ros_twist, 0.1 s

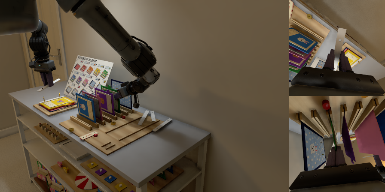R 550 -147 128, 33 80 -50, -93 38 0, 5. L 406 171 213, 11 0 -99, 0 100 0, 19. Base. Camera -514 -684 555, 89 32 -34, 33 -94 -1

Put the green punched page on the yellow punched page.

right_twist: {linear: {x: 0.002, y: -0.006, z: 0.091}, angular: {x: 0.00, y: 0.00, z: 0.00}}
right_gripper: {position: 0.000}
left_twist: {linear: {x: 0.000, y: 0.000, z: 0.000}, angular: {x: 0.00, y: 0.00, z: 0.00}}
left_gripper: {position: 0.014}
cmd_vel: {linear: {x: 0.000, y: 0.000}, angular: {z: 0.00}}
